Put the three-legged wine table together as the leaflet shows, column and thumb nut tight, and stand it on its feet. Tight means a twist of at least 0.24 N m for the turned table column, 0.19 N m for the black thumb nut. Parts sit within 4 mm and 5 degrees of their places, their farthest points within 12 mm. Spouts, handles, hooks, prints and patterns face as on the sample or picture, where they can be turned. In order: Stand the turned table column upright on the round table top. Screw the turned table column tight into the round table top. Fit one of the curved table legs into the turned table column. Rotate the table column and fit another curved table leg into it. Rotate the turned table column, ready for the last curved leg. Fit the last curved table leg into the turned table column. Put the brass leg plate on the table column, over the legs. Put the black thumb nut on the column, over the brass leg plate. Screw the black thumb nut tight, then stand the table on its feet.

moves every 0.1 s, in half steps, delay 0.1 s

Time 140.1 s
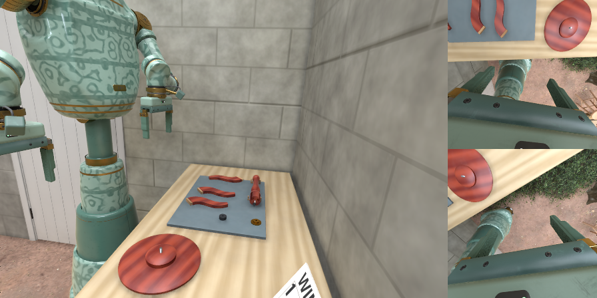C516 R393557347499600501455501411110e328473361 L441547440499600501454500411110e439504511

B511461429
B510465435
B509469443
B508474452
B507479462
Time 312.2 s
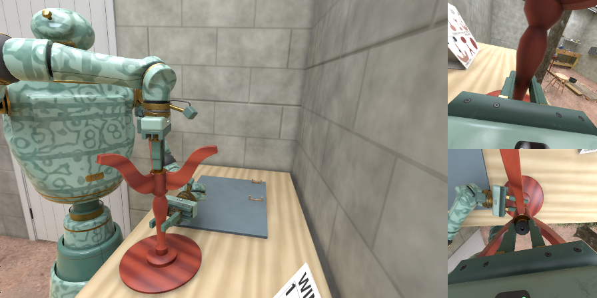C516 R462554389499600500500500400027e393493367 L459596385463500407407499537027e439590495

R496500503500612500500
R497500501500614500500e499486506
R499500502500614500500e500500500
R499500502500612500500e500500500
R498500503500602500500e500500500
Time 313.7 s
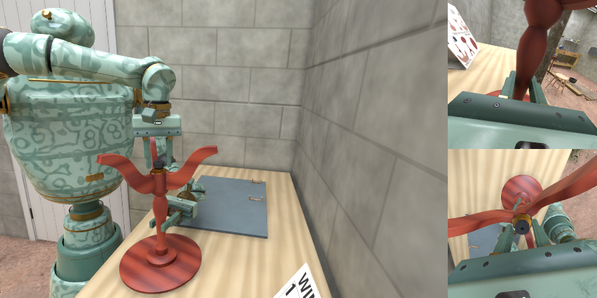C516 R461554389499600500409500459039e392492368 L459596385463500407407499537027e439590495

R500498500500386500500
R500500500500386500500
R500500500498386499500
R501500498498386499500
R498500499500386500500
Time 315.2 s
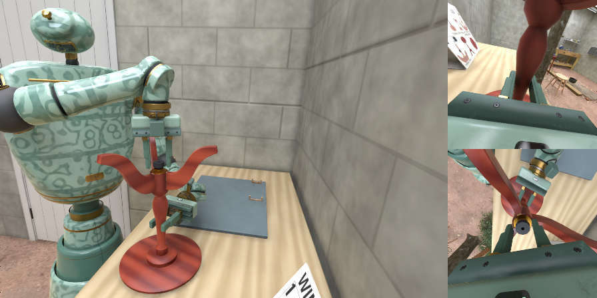C516 R461554389500600500592500539039e395519366 L459596385463500407407499537027e439590495

R499500502498386499500e501506503
R499500502498388499500e500500500
R499500502500398500500
R500500500500414500500e500500500
R500500500500448500500
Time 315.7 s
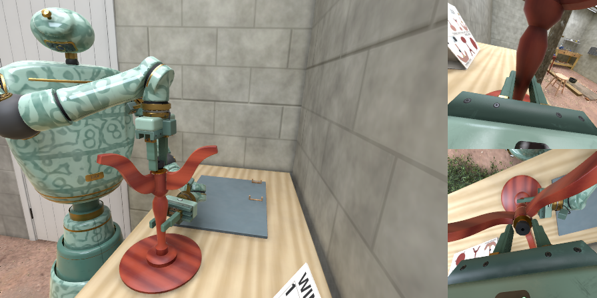C516 R461554389500600500516500599039e396522367 L459596385463500407407499537027e439590494

R498498499500480500500
hold
R500500500
R500500500500506500482
R500500500500536500500
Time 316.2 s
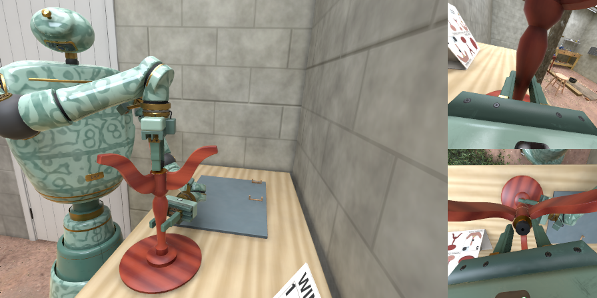C516 R461554389500600501492499600039e396521367 L459596385463500407407499537027e439589494

R500498500497568501500
R500498500499594502500
R500498500500602500493
R500498500500582500504
R500498500500556500500
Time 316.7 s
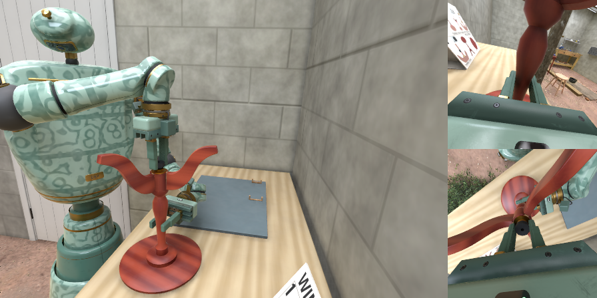C516 R461554389500600500552500586027e395516365 L459596385463500407407499537027e439589494

R500498500500542500500
R500498500500538500500
R500498500500538500500
R500498500500542500500
R500498500500568500500
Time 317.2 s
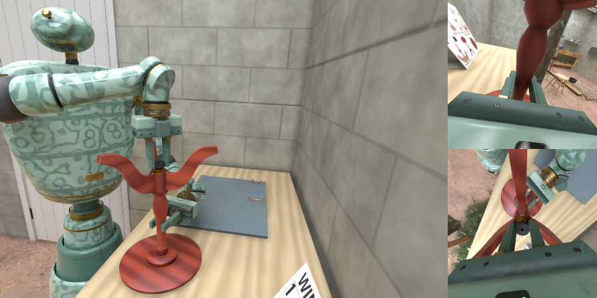C516 R462554389500600500583500556027e394512364 L459596385463500407407499537027e439589494

R500498500500596500500
R500498500500610500500
R500498500500614500500
R500498500500614500500
R498498499502614501500
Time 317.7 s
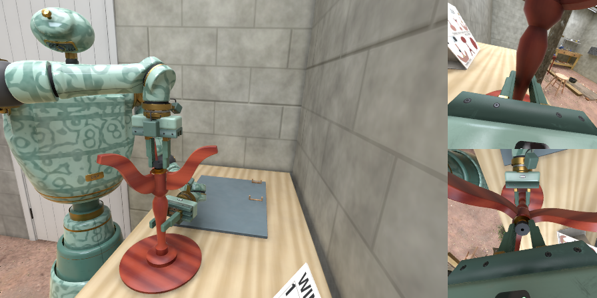C516 R462555389500600500597500476027e394505364 L459596385463500407407499537027e439589494

R497498501502614501500
R499498502502614501500
R499498502502614501500
R499498502502614501500
R498498503502614501500
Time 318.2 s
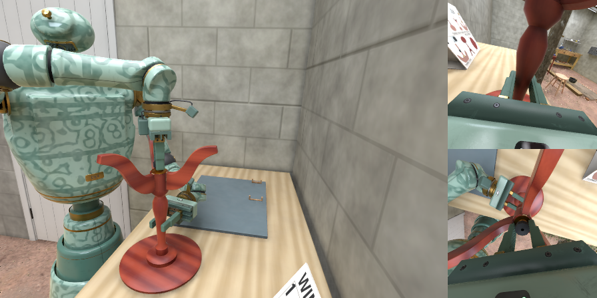C516 R462555389500600500518500402027e393494367 L459596385463500407407499537027e439589495

R498498503502614501500
R498498503503614499500
R498498503503614499500e499484506
R498498503503612499500e497492501
R498498503503612499500e499500497
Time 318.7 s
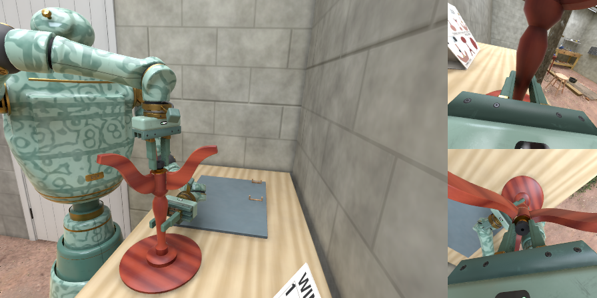C516 R462555389499600500431499427027e393489370 L459596385463500407407499537027e439590495

R498498503501602498500e499500497
R500498504501586498500e499502497
R500498504501552498500
hold
hold
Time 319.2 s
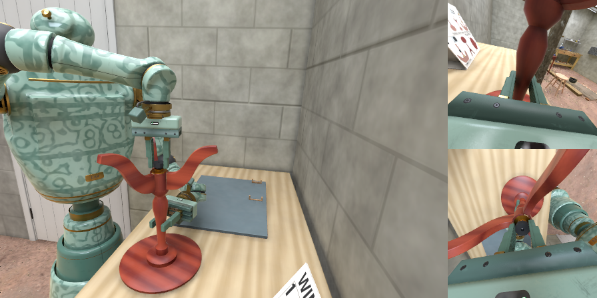C516 R462555389499600500400499500027e393489370 L459596385463500407407499537027e439590495

hold
R500498504501464498512
R499496506503426499500
R499496506503402499500
R500498500501392498500
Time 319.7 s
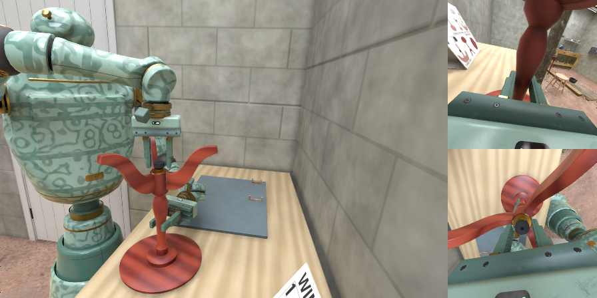C516 R461554390499600500403499477039e393491369 L459596385463500407407499537027e439590495

R499502497501388498500
R498500499500388500500
R500500500498388499500
R500500500498388499500
R498500499500388500500
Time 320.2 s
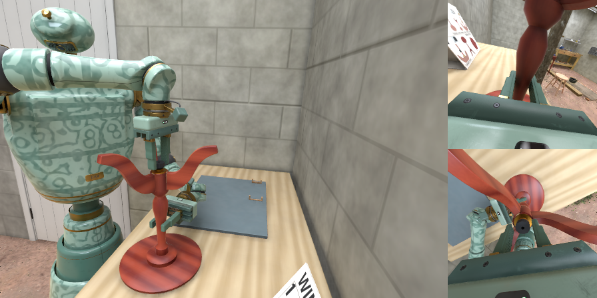C516 R461554390499600501468501405039e393500365 L459596385463500407407499537027e439590495

R498500499500388500500
R500500500500388500500
R500500500498388499500
R500500500498388499500
R499500502500388500500
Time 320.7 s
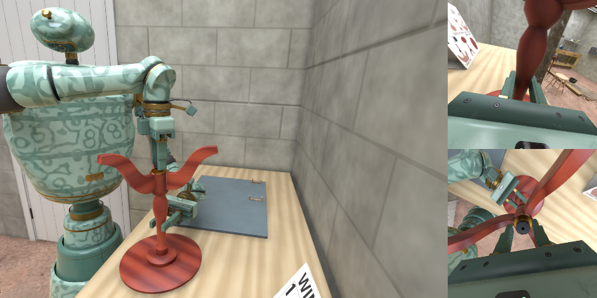C516 R461554389499600500564501423039e394509364 L459596385463500407407499537027e439590495

R500500500500388500500
R500500500498388499500
R500500500498388499500
R500500500498388499500
R498500499500388500500
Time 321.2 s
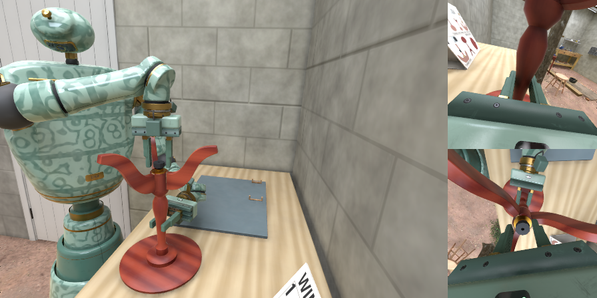C516 R462554389499600500599501515039e395517366 L459596385463500407407499537027e439590495

R498500499499388502500e503520506
R500500500500390500500e503508504
R501500503500390500500e500500500
R500498500498400499500
R500500500498416499500e500502500
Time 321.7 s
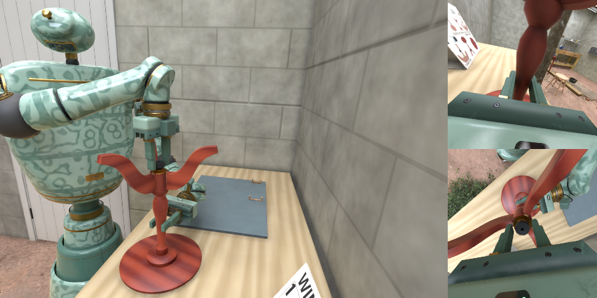C516 R462554389500600500539500592039e396521367 L459596385463500407407499537027e439590495

R500500500500450500500
R498498499500480500500
hold
hold
R500500500502538501482
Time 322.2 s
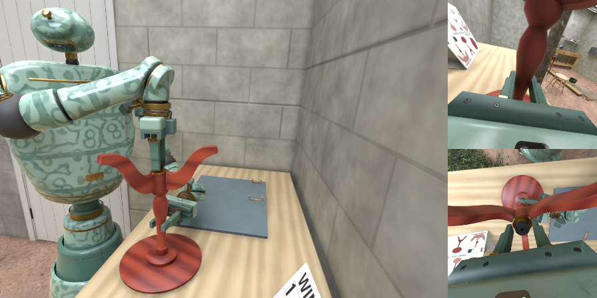C516 R461554389500600499499501600039e396521367 L459596385463500407407499537027e439590495

R500500500502576501500
R500500500502600501500
R500500500503608499500
R500500500501612498493
R500500500501614498504
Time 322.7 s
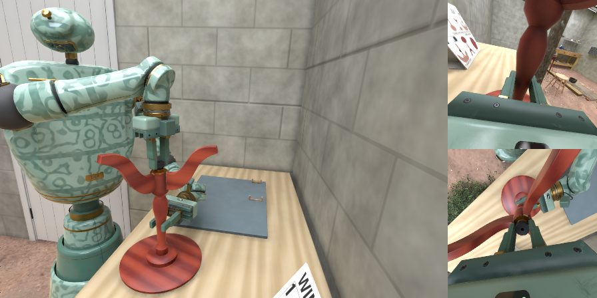C516 R461554389500600500560500580027e395515365 L459596385463500407407499537027e439590495

R500500500501614498500
R500500500501614498500
R500500500501614498500
R498500499501610498500
R498500499501584498500
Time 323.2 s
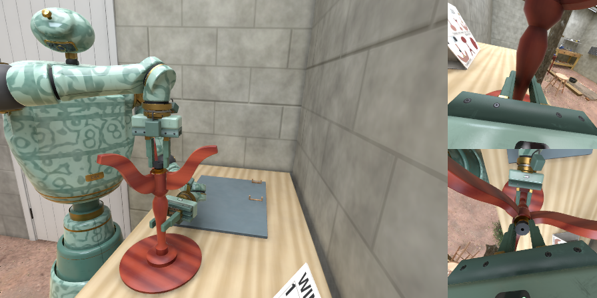C516 R462554389499600500599501488027e394506365 L459596385463500407407499537027e439590495

R498500499501554498500
R498500499500540500500
R498500499500538500500
R497500501501538498500
R497500501500542500500
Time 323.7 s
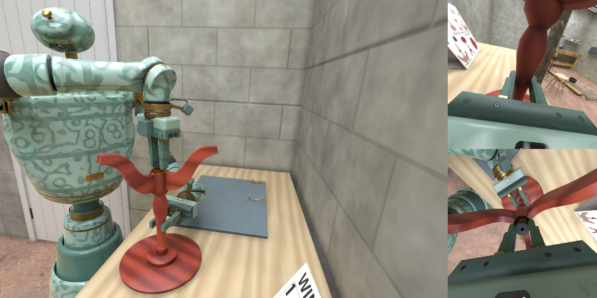C516 R462555389499600500578501437027e393501365 L459596385463500407407499537027e439590495

R497500501500566500500
R497500501500594500500
R499500502500610500500
R497500501500614500500
R496500503500614500500
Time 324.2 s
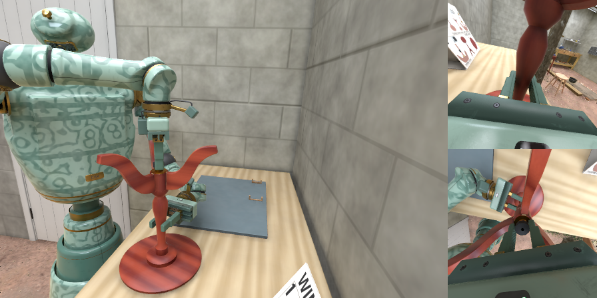C516 R462555389499600500520500402027e393496366 L459596385463500407407499537027e439590495

R498500503500614500500
R498500503500612500500
R498500503500612500500e500484509
R498500503500614500500e499496502
R498500503500612500500e500500500
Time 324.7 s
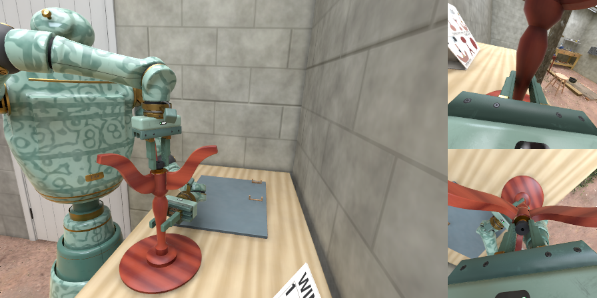C516 R462555389499600500425500433027e393489370 L459596385463500407407499537027e439590495

R498500503500602500500
R498500503500586500500
R498500503500552500500
hold
hold
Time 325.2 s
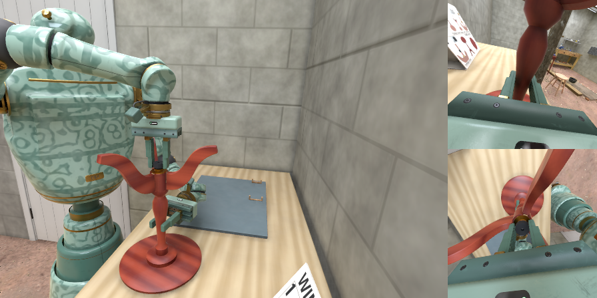C516 R462555389500600500400500509027e392486371 L459596385463500407407499537027e439590495

hold
R500500504500462500512
R500500504500424500500
R500500500500396500500
R498500499500384500500
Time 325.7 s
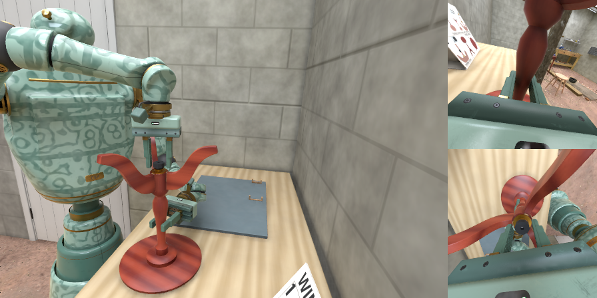C516 R462555389499600500403499475039e393490369 L459596385463500407407499537027e439590495

R500500500500380500500
R500500500500380500500
R500500500500380500500
R498500499498380499500
R500500500498380499500
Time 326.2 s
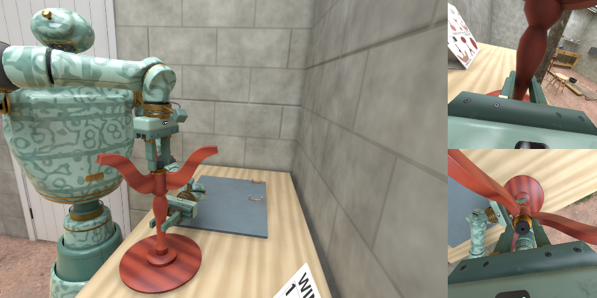C516 R462555389499600500467500406039e393498365 L459596385463500407407499537027e439590495

R500500500500380500500
R500500500500380500500
R500500500500380500500
R500500500498380499500
R500500500498380499500
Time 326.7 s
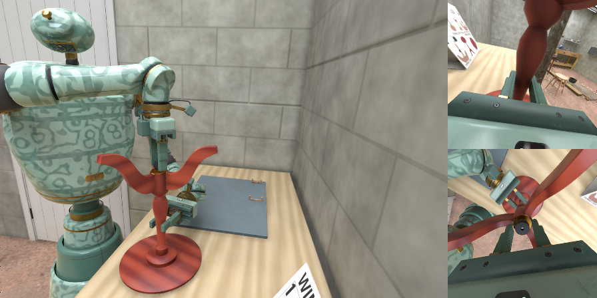C516 R462555389500600501577501436039e394510364 L459596385463500407407499537027e439590495

R500500500498380499500
R499500502500380500500
R499500502500380500500
R500500500498380499500
R498500499498380499500
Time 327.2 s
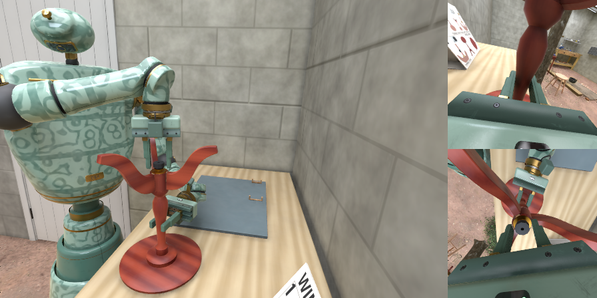C516 R462555389500600501596500529039e395517365 L459596385463500407407499537027e439590495

R498500499500380500500
R500500500500380500500e503510506
R501500503498382499500e502496501
R499500502498392499500e500498500
R498500499500408500500e500500500
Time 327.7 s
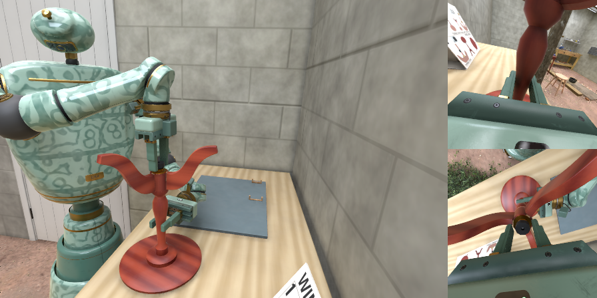C516 R462555389500600500519500598039e396521367 L459596385463500407407499537027e439590495

R500498500500444500500
hold
hold
R500500500500500500500
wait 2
R497498501500536500483
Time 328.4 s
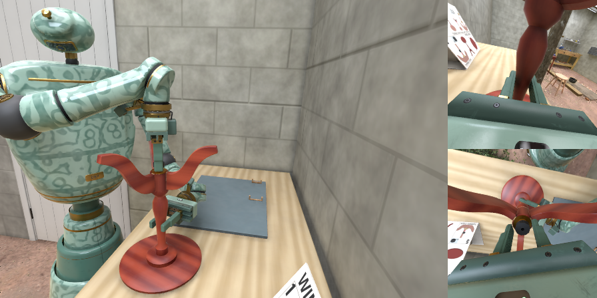C516 R462555389500600500475500597039e396522367 L459596385463500407407499537027e439589494

R497498501500572500500
R500498500500598500500
R500498500500610500500
R500498500500616500500
R500498500500610500492
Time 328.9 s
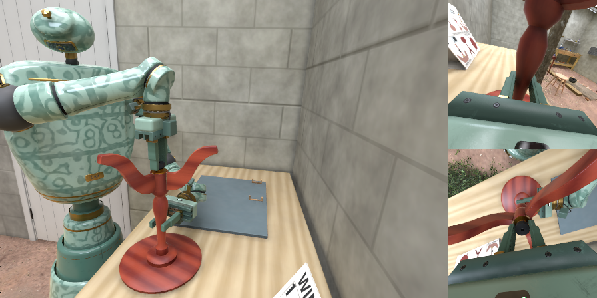C516 R461555389500600500538500592028e395516365 L459596385463500407407499537027e439589494

R500498500500584500500
R498498499500556500500
R498498499500542500500
R498498499500540500500
R500500500500486500500
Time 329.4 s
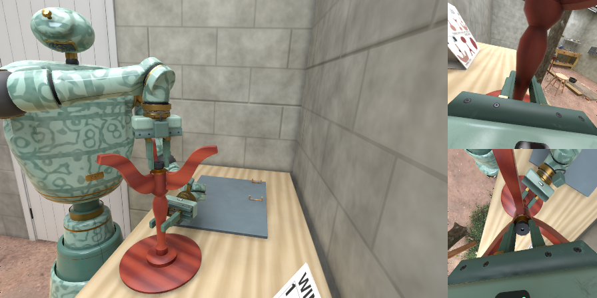C516 R461555389500600500589500546027e394510364 L459596385463500407407499537027e439589494

hold
hold
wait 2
R498498499
R498498499500502500500
R500498500500518500500
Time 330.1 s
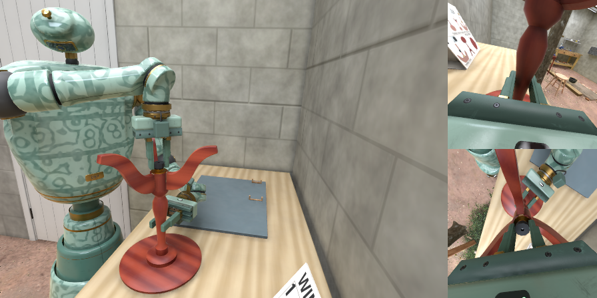C516 R461555389500600500586500551027e394510364 L459596385463500407407499537027e439589494

R500498500500534500500
R500498500500538500500
R498498499500536500500
R498498499500532500500
R498498499500526500500
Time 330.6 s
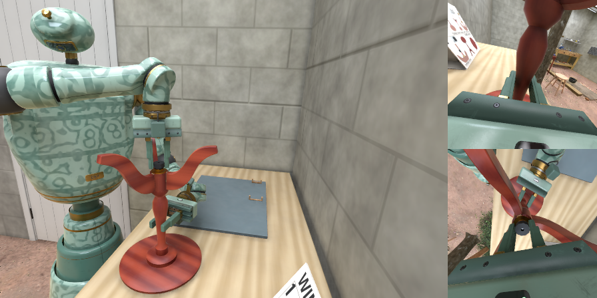C516 R461555389500600500596500529027e394508364 L459596385463500407407499537027e439589494

R500498500500520500500
R500498500500514500500
hold
R498498499500506500500
hold
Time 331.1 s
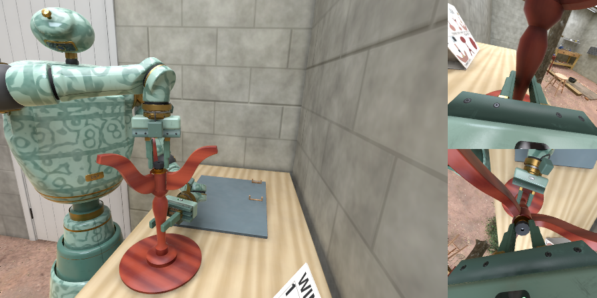C516 R462555389499600500599501515027e394507364 L459596384463500407407499537027e439589494

hold
R498498499500502500519
hold
hold
hold
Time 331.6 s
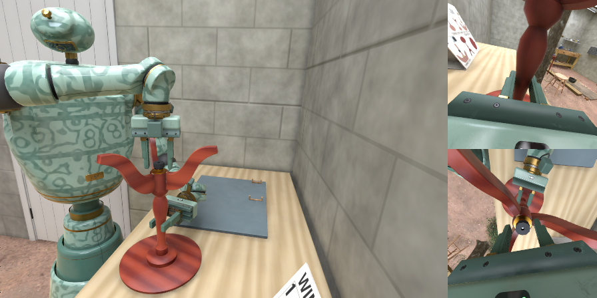C516 R461555389500600500599500514046e394507364 L459596385463500407407499537027e439589494

hold
hold
R499488502
R499476502
R499462502
R498452503 L500498500
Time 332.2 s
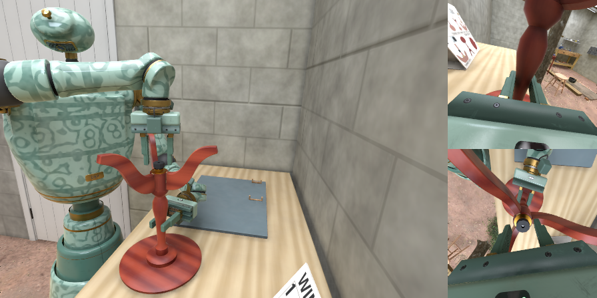C516 R461552389499600500599501514046e394505364 L459596385463500407407499537027e439589494

R495436509499500497500 L500494500
R488420516496498495500 L500486500
R479402529489494487500 L500474500
R468392544482490479500 L499460502499500502500
R459390557475486470500 L499448502501500510500
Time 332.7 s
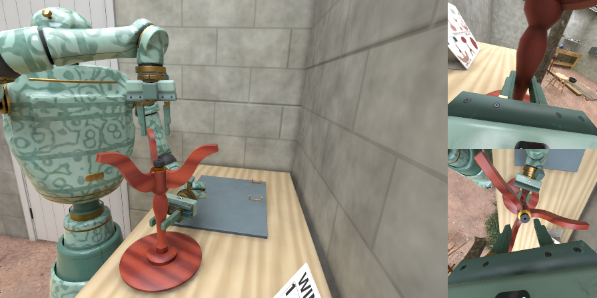C516 R459531393507600495598494517046e391493366 L460593384463501407407498537027e439589495

R452396565470484467500 L500436500505500519500
R451404567468484466500 L501428498510502531500
R455414564471486470500 L503426499514502540500
R465436549478490478500 L503432499517502548500
R476458535486494488500 L503438499517500548500
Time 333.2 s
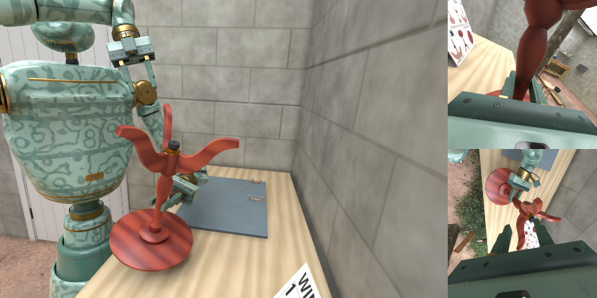C516 R447506409536589473590473534046e381472369 L460577384462502407412468535027e447586498

R488480516494496494500 L504446497517500548500
L504450497517500548500
L504454497518502549500
R497498501 L503456499518502549500
L503458499518502549500
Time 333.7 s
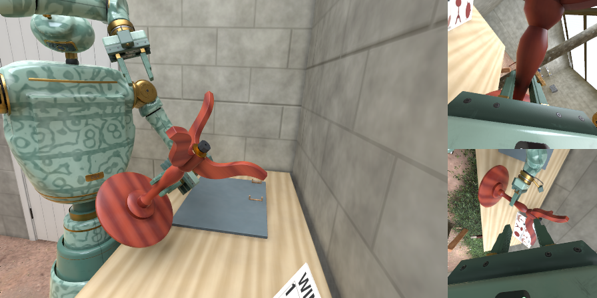C516 R445503412540586470588472537046e379467372 L461565383461501408438425525027e458580500

L503462499518500549500
L504464497518500549500
L503466499519500547500
L503468499519502547500
L503470499519502547500
